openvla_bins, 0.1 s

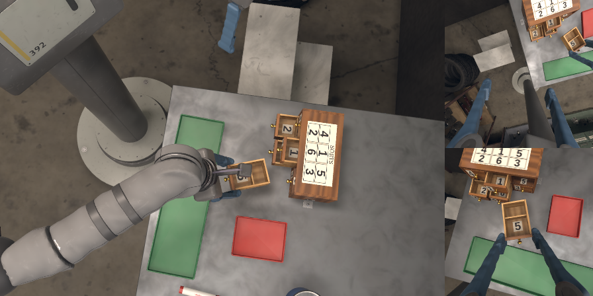R 16 69 932, 38 11 92, 21 96 -20, 59. L 47 -254 792, 0 21 98, -57 80 -17, 124. Camera 1860, 0 -21 -98

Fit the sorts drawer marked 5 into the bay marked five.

133 126 128 128 131 142 101 128 128 128 128 128 128 255
